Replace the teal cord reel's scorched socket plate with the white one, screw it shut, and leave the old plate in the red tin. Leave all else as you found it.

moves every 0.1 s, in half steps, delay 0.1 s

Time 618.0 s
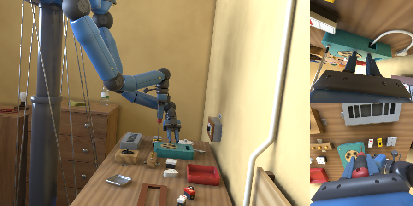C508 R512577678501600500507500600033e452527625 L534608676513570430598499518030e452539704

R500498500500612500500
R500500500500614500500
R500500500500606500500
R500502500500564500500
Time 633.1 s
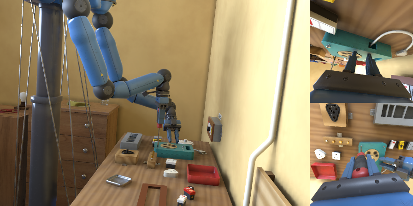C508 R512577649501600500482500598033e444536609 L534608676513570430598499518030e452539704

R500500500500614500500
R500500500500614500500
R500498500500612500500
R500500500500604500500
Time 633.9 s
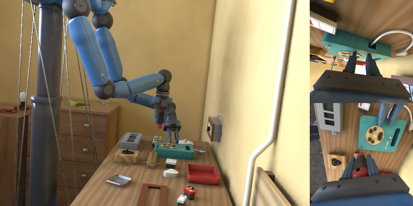C508 R512578649500600499596500528033e445536609 L534608676513570430598499518030e452539704

R500504500500390500500
R500502500500386500500
R500502500500386500500
R500502500500386500500
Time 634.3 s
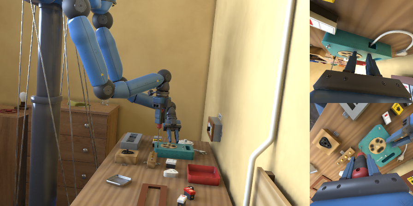C508 R512578649501600499550500587033e444536609 L534608676513570430598499518030e452539704

R500502500500386500500
R500502500500386500500
R500502500500386500500
R500502500500386500500
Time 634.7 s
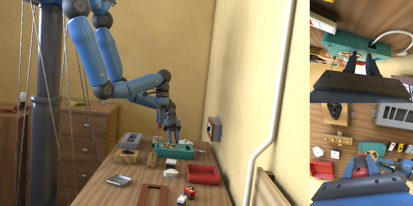C508 R512578649501600500466500594033e444536609 L534608676513570430598499518030e452539704

R500502500500384500500
R500504500500384500500
R500502500500386500500
R500502500500386500500
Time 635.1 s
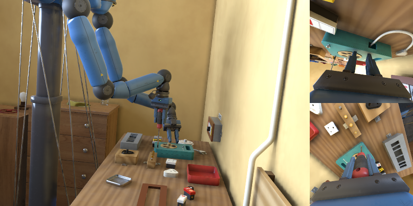C508 R511577649500600501406500534033e444536609 L534608676513570430598499518030e452539704

R500502500500386500500
R502504499500386500500
R502502499500386500500
R500502500500386500500
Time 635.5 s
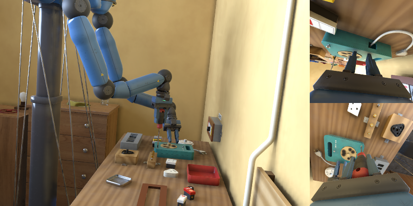C508 R511577649499600501413500450033e445536609 L534608676513570430598499518030e452539704

R500504500500386500500
R500504500502386499500
R499504498502386499500
R500502500500394500500
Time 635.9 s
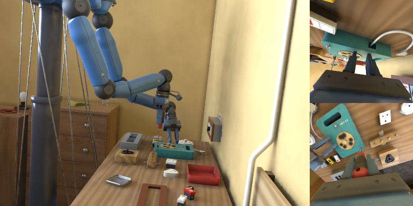C508 R511577649498600500472500404033e445536609 L534608676513570430598499518030e452539704

R500504500500436500500
R502504499500478500500
hold
hold
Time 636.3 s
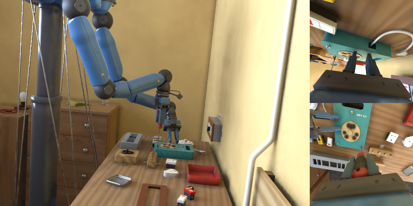C508 R511577649499600500533500406033e445536609 L534608676513570430598499518030e452539704

R500500500
R500496500500510500500
R500494500500550500500
R500496500500592500500
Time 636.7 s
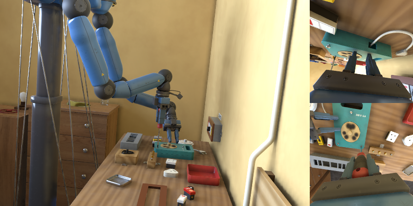C508 R511577649499600500530500405033e445536609 L534608676513570430598499518030e452539704

R500500500500608500500
R501500502500612500500
R501498502500614500500
R502498499500612500500
